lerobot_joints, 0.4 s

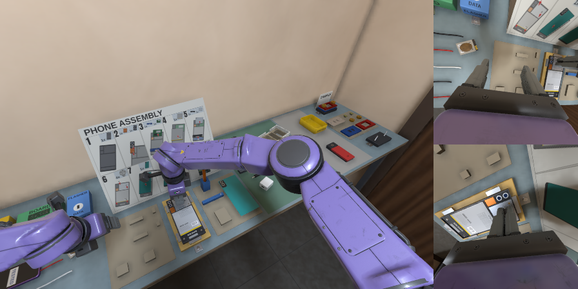R joints 96 2 61 63 87 80 -60, 558 16 832, 0 0 -100, 100 6 0, 7. L joints 141 55 26 137 47 57 85, 456 224 909, 49 -3 -87, 22 -96 15, 70. Torso joints 726. Base. Camera 132 -19 1449, 73 -17 -66, -22 -97 0
{"right_j1.pos": 96.3, "right_j2.pos": 1.5, "right_j3.pos": 60.9, "right_j4.pos": 63.3, "right_j5.pos": 86.8, "right_j6.pos": 80.1, "right_j7.pos": -59.9, "right_grip.pos": 8, "left_j1.pos": 141.2, "left_j2.pos": 54.6, "left_j3.pos": 26.0, "left_j4.pos": 136.5, "left_j5.pos": 47.4, "left_j6.pos": 57.0, "left_j7.pos": 84.7, "left_grip.pos": 74, "t1.pos": 725.7, "forward.pos": 0.0, "left.pos": 0.0, "turn_left.pos": 0.0}

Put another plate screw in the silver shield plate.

{"right_j1.pos": 96.1, "right_j2.pos": 1.6, "right_j3.pos": 60.9, "right_j4.pos": 63.0, "right_j5.pos": 86.8, "right_j6.pos": 80.0, "right_j7.pos": -67.9, "right_grip.pos": 9, "left_j1.pos": 141.2, "left_j2.pos": 54.6, "left_j3.pos": 26.0, "left_j4.pos": 136.5, "left_j5.pos": 47.4, "left_j6.pos": 57.0, "left_j7.pos": 84.7, "left_grip.pos": 74, "t1.pos": 725.7, "forward.pos": 0.0, "left.pos": 0.0, "turn_left.pos": 0.0}
